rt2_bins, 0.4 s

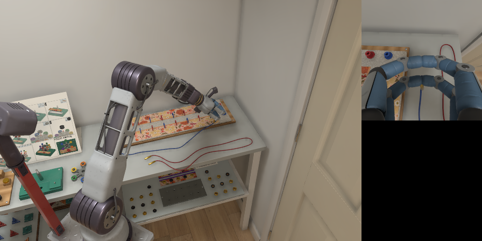R 1009 -99 140, 53 -46 -71, -65 -76 1, 0, tips 18 -4 130, 18 5 131, -18 6 131, -18 -7 131. Camera -12 -548 1082, 62 41 -66, 51 -86 -5

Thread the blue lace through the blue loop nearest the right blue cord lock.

0 185 141 96 128 127 117 254 128 128 128 128 128 128 128 128 128 128 128 128
